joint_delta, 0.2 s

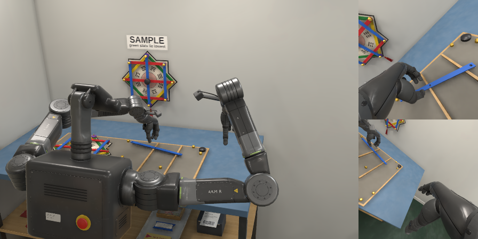R joints 105 81 -30 112 -85 115 -150, 365 -413 277, 0 0 -100, 100 0 0, 96, tips 15 -12 123, 21 106 124, 4 106 125, -13 107 122, -28 104 102. L joints 119 11 -103 69 79 -63 55, 675 -6 70, -2 1 -100, -99 16 2, 23, tips 15 -27 125, 24 -66 125, 6 -66 125, -10 -40 66, -21 -39 59. Torso joints 139. Base. Camera -836 -599 853, 88 27 -39, 28 -96 -3

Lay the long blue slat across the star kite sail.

R500499500500500501501500 L485490502487495515483500t500500500i500500500m500500500r500500500l500499500 B500500500
